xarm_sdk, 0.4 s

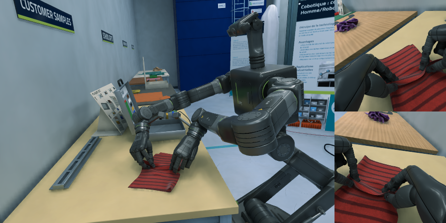R 568 154 822, -28 26 -92, 50 86 9, 0, tips 15 41 124, 27 48 125, 5 55 124, -10 41 59, -21 40 53. L 481 204 823, 37 -11 -92, -50 -86 -9, 0, tips 16 -35 126, 26 -47 125, 5 -51 125, -10 -40 60, -21 -40 54. Base. Camera 568 915 1245, -10 -96 -26, -99 13 -7
right.set_servo_cartesian([567.9, 154.5, 822.3, 174.3, -22.0, 152.2])
right.set_gripper_position(0)
right.move_thumb(14.9, 40.6, 124.0)
right.move_index(27.1, 48.5, 125.1)
right.move_middle(5.3, 54.5, 123.5)
right.move_ring(-9.6, 40.6, 58.8)
right.move_little(-21.2, 40.1, 53.4)
left.set_servo_cartesian([480.8, 204.0, 822.6, -174.3, -21.9, -32.0])
left.set_gripper_position(0)
left.move_thumb(16.0, -34.6, 125.5)
left.move_index(26.1, -46.9, 124.6)
left.move_middle(5.0, -51.1, 125.4)
left.move_ring(-9.9, -40.4, 59.9)
left.move_little(-21.3, -40.0, 54.3)
base.move(0.0, 0.0, 0.0)

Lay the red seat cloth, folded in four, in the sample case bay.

right.set_servo_cartesian([568.2, 153.1, 874.0, 177.5, -21.7, 150.9])
right.move_thumb(18.0, 65.1, 112.5)
right.move_index(19.3, 35.2, 119.6)
right.move_middle(5.4, 47.1, 119.8)
right.move_ring(-10.1, 41.9, 56.7)
right.move_little(-21.5, 41.9, 51.2)
left.set_servo_cartesian([480.0, 205.0, 873.6, -177.8, -22.0, -30.7])
left.move_thumb(18.3, -65.6, 112.6)
left.move_index(19.1, -34.9, 119.3)
left.move_middle(5.2, -38.8, 118.6)
left.move_ring(-9.9, -41.5, 57.1)
left.move_little(-21.4, -41.2, 51.7)
